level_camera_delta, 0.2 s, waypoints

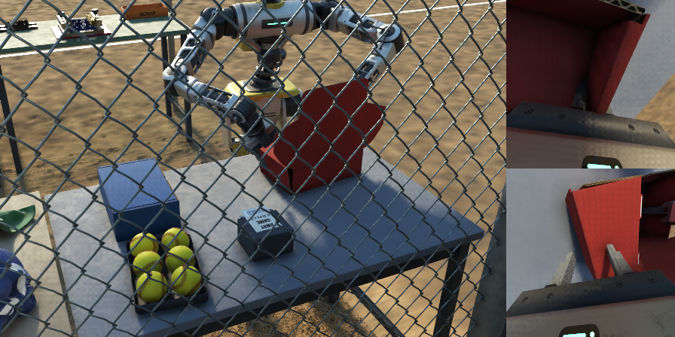R 64 819 1600, 43 87 25, 75 -49 44, 58. L 320 904 1764, 6 100 3, 86 -7 51, 13. Base. Camera 926, 0 47 88, 100 0 0

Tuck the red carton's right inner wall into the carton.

R503501501500500500501 L502506504501500499497 B500500500
